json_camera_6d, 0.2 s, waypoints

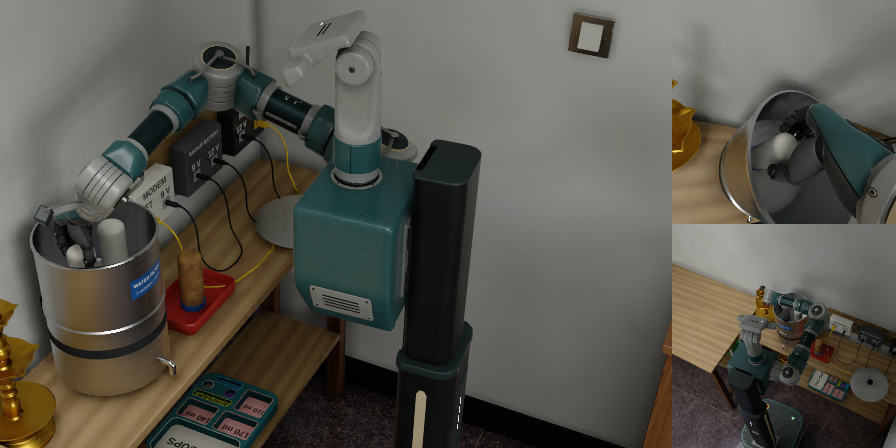R -455 58 1770, -1 82 57, -67 -42 61, 54, tips 15 12 124, 21 81 126, 4 82 126, -12 82 122, -28 84 110. Base. Camera 1331, 1 -83 -56
{"arm": {"position": [-0.455, 0.058, 1.770], "rotation": [-0.742, 0.374, -0.556, -0.670, -0.424, 0.609], "gripper": 0.054, "thumb": [0.015, 0.012, 0.124], "index": [0.021, 0.081, 0.126], "middle": [0.004, 0.082, 0.126], "ring": [-0.012, 0.082, 0.122], "little": [-0.028, 0.084, 0.110]}, "base": [0.000, 0.000, 0.000]}

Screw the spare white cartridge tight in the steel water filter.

{"arm": {"position": [-0.453, 0.058, 1.770], "rotation": [-0.357, 0.519, -0.776, -0.934, -0.210, 0.289], "gripper": 0.055, "thumb": [0.015, 0.012, 0.124], "index": [0.021, 0.082, 0.126], "middle": [0.004, 0.082, 0.126], "ring": [-0.012, 0.082, 0.122], "little": [-0.028, 0.084, 0.110]}, "base": [0.000, 0.000, 0.000]}
